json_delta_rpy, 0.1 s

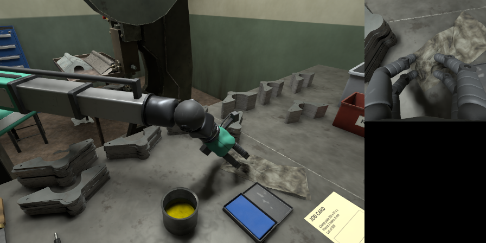R 989 -30 803, 54 39 -74, 59 -81 0, 32, tips 18 -24 147, 18 24 147, -18 24 146, -18 -24 147. Camera 899 -538 1220, -12 85 -52, 99 14 -1

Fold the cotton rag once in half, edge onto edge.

{"arm": {"position": {"x": 0.4, "y": 0.2, "z": -3.9}, "rotation": {"roll": -0.8, "pitch": 1.3, "yaw": 0.1}}}
